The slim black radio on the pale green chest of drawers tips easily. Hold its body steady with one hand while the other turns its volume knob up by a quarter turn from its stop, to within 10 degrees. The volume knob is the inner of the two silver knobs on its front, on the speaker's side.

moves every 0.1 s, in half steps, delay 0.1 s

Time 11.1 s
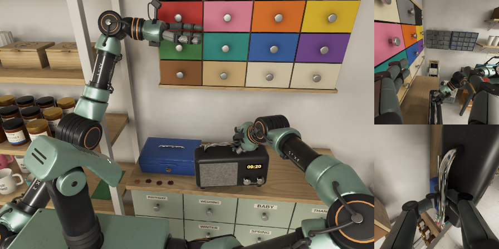C531 R538633437476565572505575434000t500505640i512503645m488509644e568596316 L504543437599511493493500400109t500564646i512437647m488437647e420602405

R497490490 L494496489
hold
hold
hold
R496494494 L493498495
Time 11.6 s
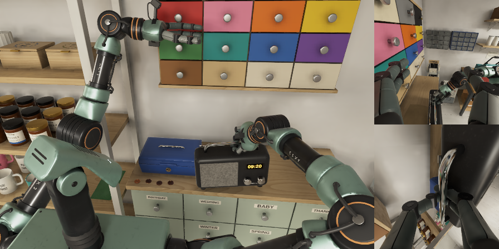C531 R538632436476565572505575434000t500505640i512503645m488509644e568596316 L504543437599511493493500400109t500564646i512437647m488437647e420603405

hold
R494494493500502500500
R489494495500506500500
R484496496498508499500
R484498498498508499500
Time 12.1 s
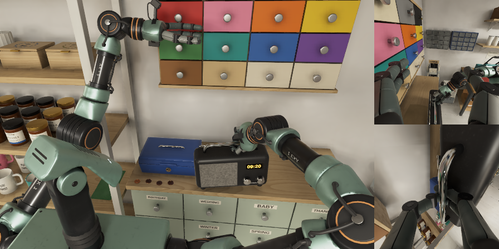C531 R538633437477565573504575434000t500505640i512503645m488509644e567595316 L504543437599511493493500400109t500564646i512437647m488437647e420603405

R484502498500506500500
R488508497500504500500
R495512496
R498514495
R498514495
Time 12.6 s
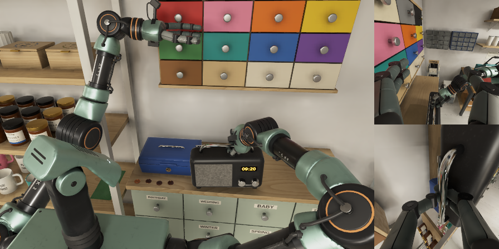C531 R535636437481565573501575434000t500505640i512503645m488509644e566592317 L504543437599511493493500400109t500564646i512437647m488437647e420603405

R498510495
R496508494
R494506498m500482492
R496504498
hold
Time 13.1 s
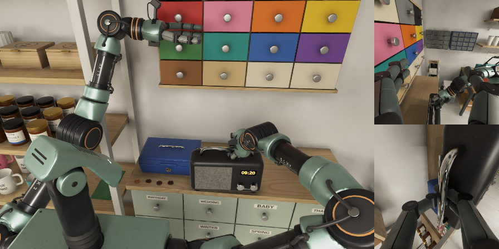C531 R536640438481565573501575434000t500505640i512503645m488508644e568594318 L504543436599511493493500400109t500564646i512437647m488437647e420603405

Rt500518487m500483491
hold
R498496495500502500500
hold
hold
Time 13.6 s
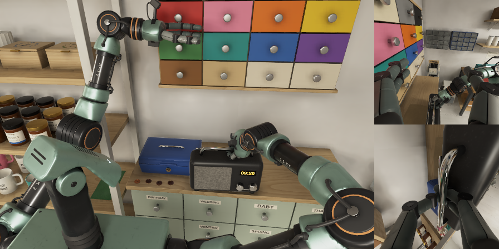C531 R536640438481565574500575434000t500505640i512503645m488507644e568595318 L504543437599511493493500400109t500564646i512437647m488437647e420603405

hold
R497498497t500509494i500489495m500491496
Rt500501500i500499500m500499500
R495494496t500499500i500501500m500501500
R494492493t500498500i500502500m500502500
R496490490t500497499i500502499m500503499
R497490486t500488502i500508500m500508500
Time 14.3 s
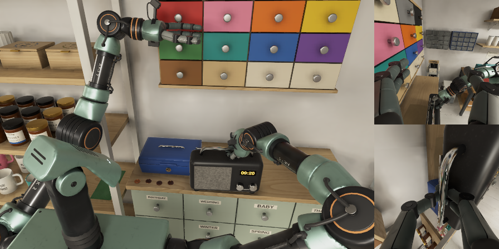C531 R535639438481565573500575434000t500503640i512506646m488511645e567594318 L504543437599511493493500400109t500564646i512437647m488437647e420603405

R496490483t500478504i500520500m500519501
R497490481t500476504i500524499m500523500
R495490481t500481503i500516500m500522500
R495490481t500489501i500506500m500506500
R496488479t500494501i500500501m500496501
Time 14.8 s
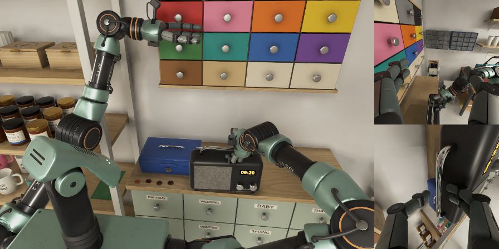C531 R535637433481565574500575434039t500476645i512528646m488536646e570599315 L504543436599511493493500400109t500564646i512437647m488437647e420603405

R496484477i500498501m500491501
R497482471
R497478464503500497500t500499500
R500450463513500490500
R507420468524500479500
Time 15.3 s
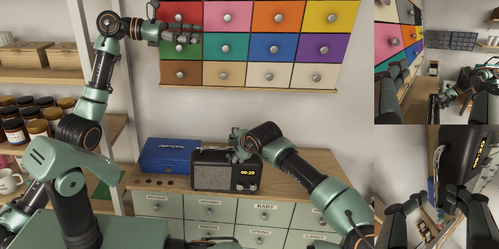C531 R535630427483563576502577437037t500473645i512527647m488527647e576611311 L504543436599511493493500400109t500564646i512437647m488437647e420603405

R511398468529500471500
R511392468534500469500
R512388466537502468500
R514392467537502468500
R516392466537502468500
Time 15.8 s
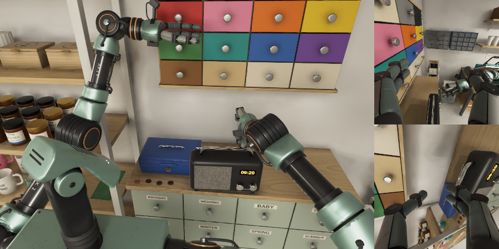C531 R539603419498540592525589462037t500473645i512527647m488527647e571610299 L504543436599511493493500400109t500564646i512437647m488437647e420603405

R512394466538502470500
R510392465540504471500
R507396466542504472500
R505414472535502478500
R502436479527500483500
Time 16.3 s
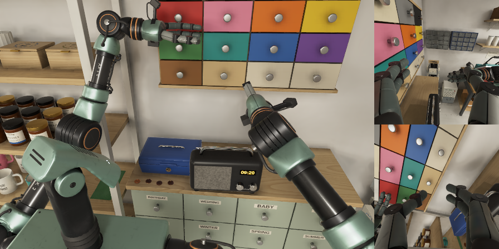C531 R543577411507507600546588491037t500472645i512527647m488527647e570614292 L504543436599511493493500400109t500564646i512437647m488437647e420603405

R500464489515500491500
R498486495
hold
hold
hold
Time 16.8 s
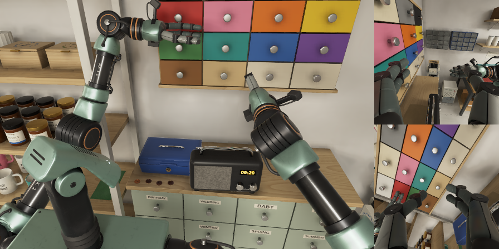C531 R543572410507500600550587496037t500472645i512527647m488527647e570615292 L504543436599511493493500400109t500564646i512437647m488437647e420603405

hold
R498498499
R497498501
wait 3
R497498497 L497500497
R497504497e503508503 L497504497e500506500
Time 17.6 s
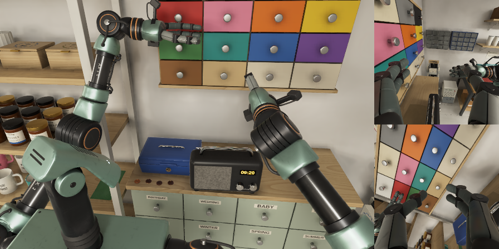C531 R543573410507500600550587496037t500472645i512527647m488527647e570615292 L504543436599511493493500400109t500564646i512437647m488437647e420603405

R496510498e501514503 L497512497e500514500
R496518498e500520500 L497518497e500520500
R497524497e500526500 L496524498e501526498
R497530497e500534500 L496532498e499532497
R497538497e503542503 L497538497e500540500
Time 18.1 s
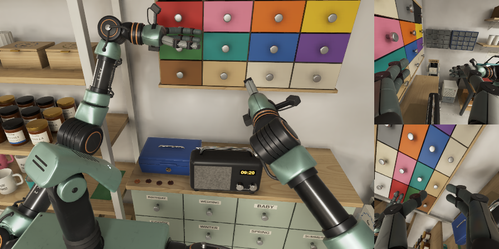C531 R543577410507500600550587496037t500472645i512527647m488527647e570621292 L504548436599511493493500400109t500564646i512437647m488437647e420609405

R496544498e511552511 L497544497e501548503
R496548498e522566524 L497548497e503556508
R496544498e515558517 L496546498e502552505
R498542499e507550509 L496542498e501546503
R497538497e500540500 L495538496e500540500
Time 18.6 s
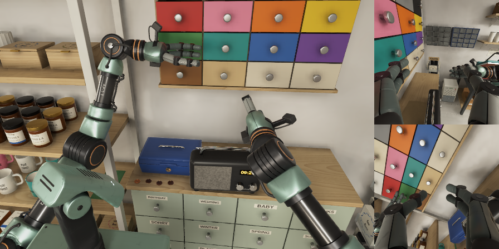C531 R543588410506500600550587497037t500472645i512527647m488527647e573633296 L504559437599511493493500400109t500564646i512437647m488437647e420620406

R495538496e502542501 L494538493e500540500
R497538497e501542503 L495538496e501540498
R498538499e498540499 L497538497e499538497
R498538499e500540500 L498540499e501540498
R497538497e500540500 L497538497e501540498
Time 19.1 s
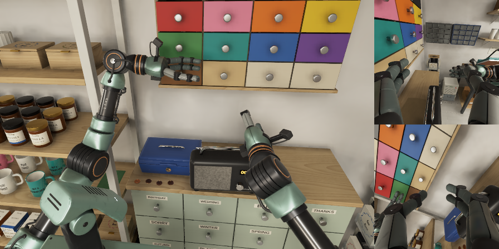C531 R543600410507500600550587496037t500472645i512527647m488527647e573645296 L504570436599511493493500400109t500564646i512437647m488437647e420632406

R495538496e498540499 L497538497e499538497
R497538497e501544503 L497540497e500540500
R496540498e503544503 L496540498e500544500
R498540499e503544503 L496540498e500542500
R498538499e498540499 L496538498e499540497
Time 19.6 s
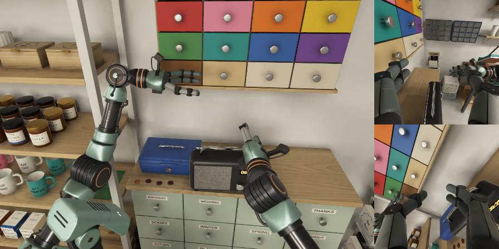C531 R543611410507500600550587496037t500472645i512527647m488527647e573656296 L504581436599511493493500400109t500564646i512437647m488437647e420643406

R497538497e498540499 L495538496e501540498
R497538497e498540499 L497538497e501540498
R497540497e500542500 L497540497e500542500
R496540498e498542499 L496540498e500542500
R496540498e500542500 L496540498e500542500
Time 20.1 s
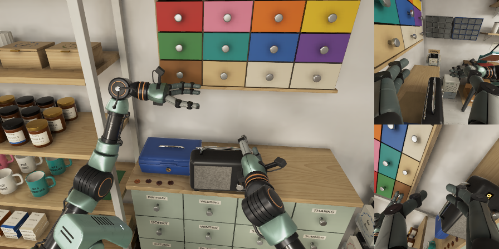C531 R543620410507500600550587496037t500472645i512527647m488527647e573665296 L504591436599511493493500400109t500564646i512437647m488437647e420652406

R496538498e501542503 L497538497e500540500
R497538497e503544503 L497538497e500542500
R499538497e500542500 L497538497e500540500
R498542499e503546503 L496542498e500544500
R496540498e500542500 L496540498e500542500
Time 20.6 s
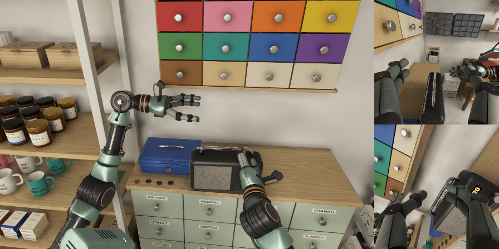C531 R543631410507500600550587496037t500472645i512527647m488527647e573676296 L504602436599511493493500400109t500564646i512437647m488437647e420663406

R496538498e498540499 L496540498e500542500
R497538497e503544503 L497540497e502544501
R497538497e503544503 L497540497e500542500
R498536499e497538497 L499538497e499538497
R498538499e497538497 L497538497e499538497
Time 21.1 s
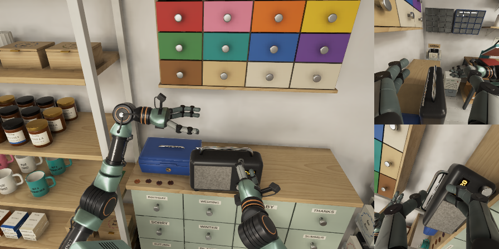C531 R543642410507500600550587496037t500472645i512527647m488527647e574687296 L504613436599511493493500400109t500564646i512437647m488437647e420674407

R497542497e504548506 L497540497e500544500
R497542497e505546504 L496542498e500544500
R498542499e503546503 L498544499e500546500
R498538499e500542500 L496540498e500542500
R496538498e500542500 L497538497e500540500
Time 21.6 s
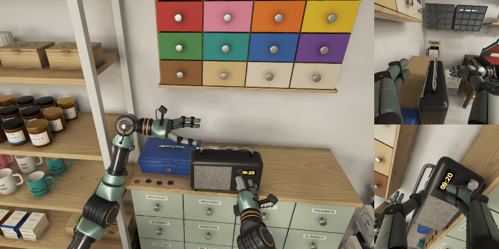C531 R543654410507500600550587496037t500472645i512527647m488527647e574700296 L504625436599511493493500400109t500564646i512437647m488437647e420687407

R496538498e497538497 L497538497e499538497
R497538497e499540497 L497538497e501540498
R497538497e502542501 L496538498e500540500
R496536498e498538499 L498538499e500538500
R498532499e491528490 L498532499e498532495
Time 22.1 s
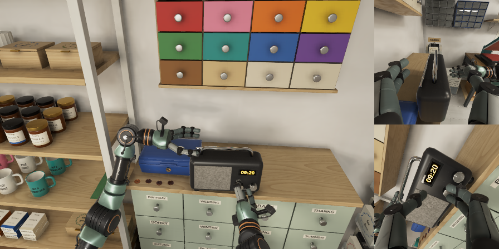C531 R543665410507500600550587496037t500472645i512527647m488527647e573710295 L504635436599511493493500400109t500564646i512437647m488437647e420697406

R498526499e477516478 L497526497e496522490
R497518497e482512482 L495518496e497516492
R497510497e493510495 L495510496e499512497
Re503508503
hold
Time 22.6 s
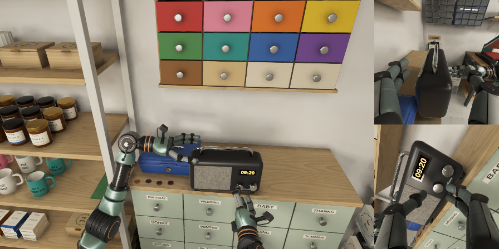C531 R543670410507500600550587496037t500472645i512527647m488527647e570713292 L504641436599511493493500400109t500564646i512437647m488437647e420701405

hold
hold
hold
L500510500500500504500
L500524500500500511500t500495500i500504500m500504500
L499536502501500518500t500487500i500512500m500512500
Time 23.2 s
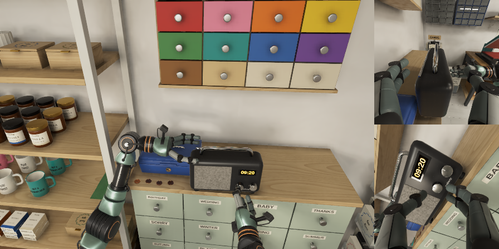C531 R543670410507500600550587496037t500472645i512527647m488527647e570713292 L504642436599513493493500400109t500564646i512437647m488437647e420701405

L499540502502500520500i500512500m500512500
L500538500502500520500i500512500m500512500
L499530497501500518500t500496499i500505500m500505500
L498520499502500512500t500497500i500505500m500505500
L499512497500500506500t500501500i500505500m500505500
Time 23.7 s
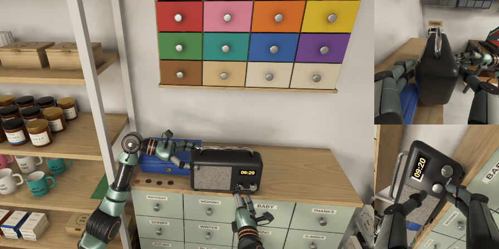C531 R543670410507500600550587496037t500472645i512527647m488527647e570713292 L504652437596529494494500400084t500551646i512450647m488450647e420699404

L499508497t500487501i500515500m500515500
Lt500473498i500524498m500524498
L497500497t500469496i500525497m500525497
Lt500466494i500529495m500530495
Lt500468495i500528496m500529496
Lt500471496i500527497m500527497
Lt500474497i500525497m500525497
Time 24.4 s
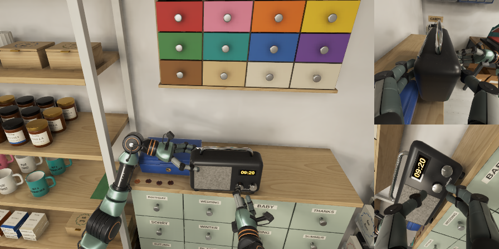C531 R543670410507500600550587496037t500472645i512527647m488527647e570713292 L504653437595530494494500400080t500550646i512453647m488453647e421700404

L497500497500502500500t500476497i500523497m500523497
Lt500477498i500522498m500522498
Lt500478498i500521498m500521498
R496498500 Lt500480498i500519498m500520498
R495498511503502499500 Lm500519498
R495498524i500499500m500499500 Lt500481499
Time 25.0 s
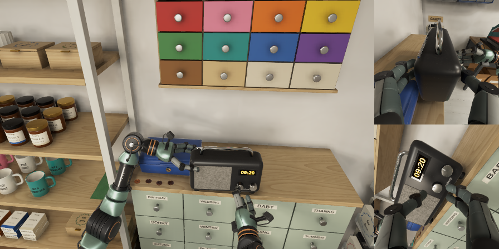C531 R543670411507500600550587497037t500472645i512527647m488527647e569711292 L504653437595530494494500400080t500551645i512453647m488453647e421700404

R496498531t500504499i500496499m500496499
R499496530t500503500i500496500m500496500 Lt500481499i500518499m500518499
R501496524t500511500i500489500m500489500 Lt500482499i500517499m500517499
R500496515t500505499i500495499m500495499
R499496508t500517494i500486496m500487496
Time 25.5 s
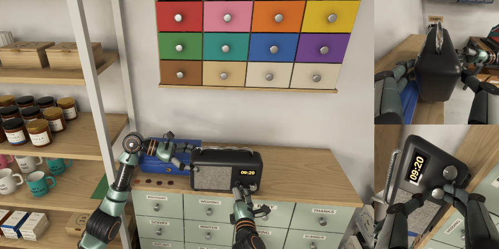C531 R543671418508500600550587497021t500480645i512519647m488520647e563702291 L504653437595530494494500400080t500551645i512453647m488453647e421700404

R497496503t500504500i500496500m500500499
R497496501t500508498i500493498m500492498
Rt500518492i500485494m500482494
R497498501t500527486i500477490m500475490
Rt500525486i500479490
R498498499501500507500t500525487i500479491
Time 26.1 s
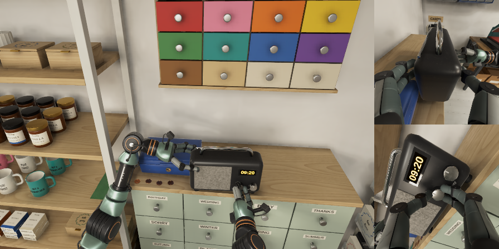C531 R543670419508499600550586497015t500484644i512516646m488518646e563701291 L504653437595530494494500400080t500551645i512453647m488453647e421700404

R498498499502500516500m500477491
R497498501502500533500
R497498501504500549500
R496498500506500565500
R496498500506498574500
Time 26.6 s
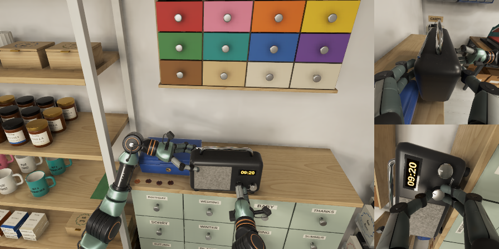C531 R544670419508500600518598499015t500484644i512516646m488518646e562701291 L504653437595530494494500400080t500551645i512453647m488453647e421700404

R496498500506498580500
R496496500508498585500t500524488i500480492m500478491
R494496500508500587500
R494496500508500587500
R494496500507500583500
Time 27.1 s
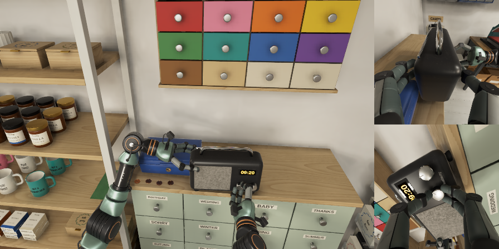C531 R544671419508500600446584504015t500484644i512516646m488518646e562701291 L504653437595531494494500400080t500551645i512453647m488453647e420700404

R494494500508498575500
R494494500506498559500t500523488
R494494500506500543500
R494492500503500525500m500479492
hold
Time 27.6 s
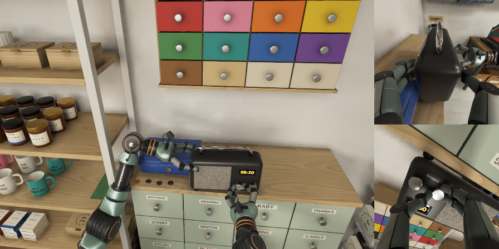C531 R544671419508500600414551507015t500484644i512516646m488518646e563701291 L504653438595531494494500400080t500551645i512453647m488453647e420700404

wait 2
Rt500512495i500490496m500489496
Rt500499500i500499500m500499500
R494492498t500499500i500501500m500501500
Rt500498500i500503500m500503500
Rt500498500i500503500m500504500
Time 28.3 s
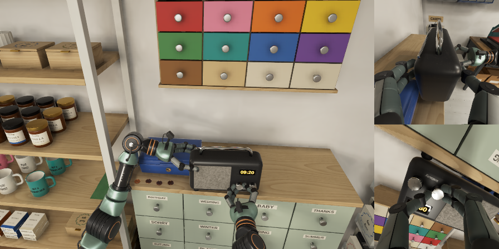C531 R543671419507500600414550506020t500481645i512518646m488518646e562701291 L504653437595531494494500400080t500551645i512453647m488453647e420700404

Rt500495500i500505500m500505500
R499498497t500494501i500506500
Rm500503501
Ri500502500
hold
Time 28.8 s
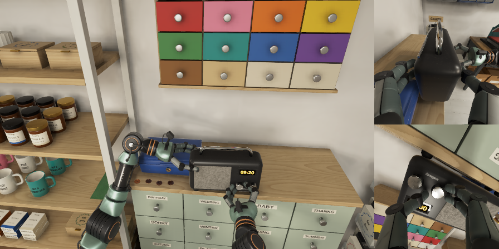C531 R543670419508500600414550507033t500475645i512525646m488525647e563701291 L504653437595530494494500400080t500551645i512453647m488453647e421700404

hold
R497498497
R497498492 Lt500491500i500509500m500509500
R496498488 Lt500499500i500500501m500500501
R497498481t500499500 Lt500501500i500499500m500499500
R497498475 Lt500503500i500498500m500498500
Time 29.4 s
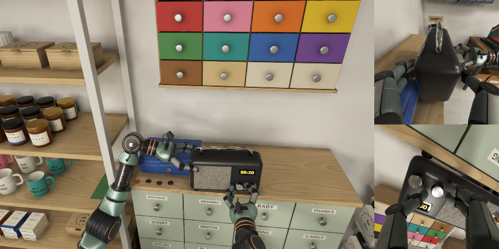C531 R543670417508500600414550507033t500474645i512525646m488525647e564703291 L504653437595531494494500400083t500552645i512451647m488451647e421700404

R496498472 Lt500504500i500497500m500497500
R495498474 Lt500507500i500492500m500493500
R496498479 Lt500511500i500486500m500486500
R497498486 Li500489500m500489500
R497498492 Lt500505500
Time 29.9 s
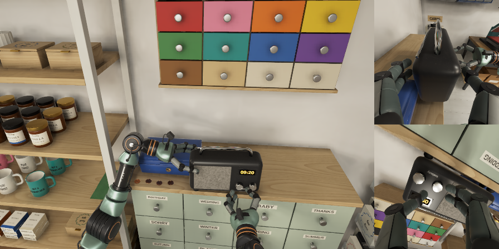C531 R543670411508500600414550507034t500474645i512525646m488525647e568710291 L504653437595531493493500400107t500563646i512439647m488439647e421700404

R497498497
hold
hold
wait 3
L500498500
hold
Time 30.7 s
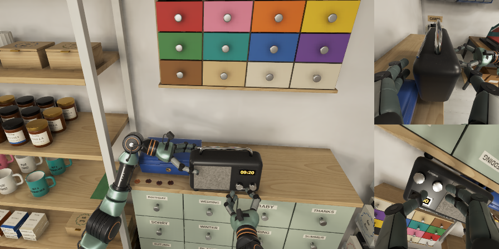C531 R543670411508500600414550507034t500474645i512525646m488525647e568710291 L504653437595530493493500400110t500564645i512437647m488437647e421700404

hold
hold
hold
R497494497e503500503 L498496499
R497488497e503494503 L498490499e501488498
R498480499e503486503 L497482497e501480498
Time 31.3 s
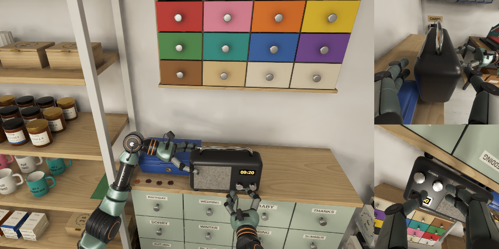C531 R543670411508500600414550507034t500474645i512525646m488525647e568710291 L505653438595531493493500400110t500564645i512437647m488437647e421698403

R498474499e501476503 L497474497e501474498
R496468498e503470503 L496466498e500470500
R496460498e503466503 L496460498e500464500
R496454498e501458503 L497456497e500456500
R497448497e493450495 L497450497e498448495
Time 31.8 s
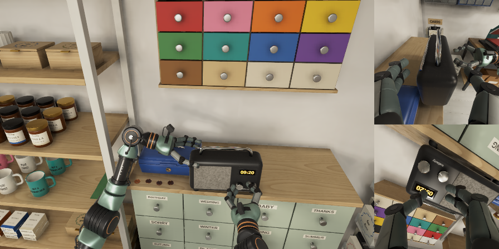C531 R543661411507500600414550507034t500474645i512525646m488525647e568701291 L505644438595531493493500400110t500564645i512437647m488437647e420689403

R497444497e485440489 L497444497e496436488
R498444499e485440489 L496444498e495434485
R498450499e496452498 L496452498e499448493
R498456499e503460503 L498458499e502460501
R496458498e505462504 L498460499e501462503
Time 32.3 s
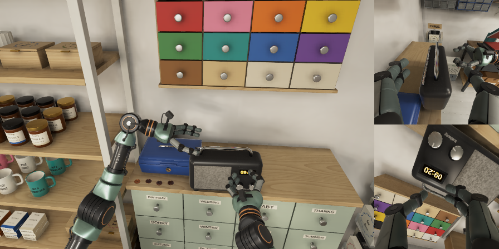C531 R543648411507500600414550507034t500474645i512525646m488525647e565687289 L505631437595531493493500400110t500564645i512437647m488437647e420675401

R496456498e502458501 L498456499e500456500
R497452497e502456501 L497452497e501454498
R497450497e500454500 L497452497e501452498
R496454498e505460504 L496456498e502458501
R498454499e503458503 L496454498e500456500
